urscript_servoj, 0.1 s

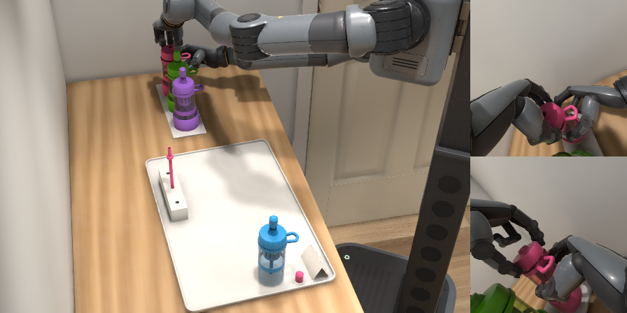R joints 19 -4 -12 65 16 -6 65, 720 -33 89, 51 82 -25, 85 -53 0, 50, tips 17 12 123, 26 78 125, 6 78 124, -14 43 57. L joints 75 25 -79 62 74 -41 15, 720 -30 149, 0 1 -100, -75 66 1, 50, tips 17 -12 123, 26 -78 124, 6 -80 124, -13 -40 61. Torso joints 772. Camera -85 1511 1183, 28 -72 -64, -93 -37 0
servoj([0.3397, -0.0727, -0.2115, 1.1427, 0.2877, -0.1054, 1.1416]) # right
rq_move(122) # right
set_thumb([0.017, 0.012, 0.123]) # right
set_index([0.026, 0.078, 0.125]) # right
set_middle([0.006, 0.078, 0.124]) # right
set_ring([-0.014, 0.043, 0.057]) # right
servoj([1.3056, 0.4425, -1.3839, 1.0789, 1.2879, -0.7135, 0.2557]) # left
rq_move(122) # left
set_thumb([0.017, -0.012, 0.123]) # left
set_index([0.026, -0.078, 0.124]) # left
set_middle([0.006, -0.080, 0.124]) # left
set_ring([-0.013, -0.040, 0.061]) # left
set_torso([0.772])

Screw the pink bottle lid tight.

servoj([0.3402, -0.0689, -0.2148, 1.1421, 0.2919, -0.1052, 1.1431]) # right
rq_move(161) # right
set_thumb([0.019, 0.042, 0.117]) # right
set_index([0.025, 0.063, 0.122]) # right
set_middle([0.006, 0.062, 0.120]) # right
set_ring([-0.013, 0.043, 0.057]) # right
servoj([1.3098, 0.3514, -1.2438, 0.8530, 1.6165, -0.8141, -0.3929]) # left
rq_move(161) # left
set_thumb([0.017, -0.029, 0.122]) # left
set_index([0.025, -0.070, 0.123]) # left
set_middle([0.006, -0.072, 0.123]) # left
set_ring([-0.013, -0.040, 0.060]) # left
